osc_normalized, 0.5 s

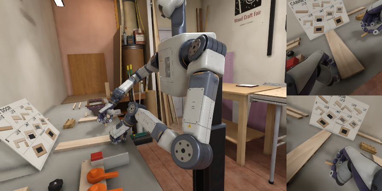R 460 -255 51, 4 32 -95, 100 -1 4, 0, tips 18 36 106, 19 54 108, 7 45 64, -10 42 58, -22 41 52. L 397 -59 15, -2 -34 -94, -100 6 0, 19, tips 15 -23 124, 15 -70 125, 6 -44 74, -10 -40 66, -22 -39 59. Base. Camera 428 682 386, -24 -95 -18, -96 26 -8

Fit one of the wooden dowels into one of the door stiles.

[-0.309, 0.263, -0.235, 0.399, 0.036, -0.070, 1.00, 0.000, 0.000, 0.000, 0.000, 0.000, 0.000, 0.000, 0.000, 0.000, 0.000, 0.000, 0.000, 0.000, 0.000, 0.000, 0.000, 0.000, 0.000, 0.000, 0.000, 0.000, 0.59, 0.005, -0.007, 0.006, 0.002, -0.005, 0.007, 0.000, 0.000, 0.000, 0.000, 0.000, 0.000, 0.000, 0.000, 0.000, 0.000, 0.000, 0.000]
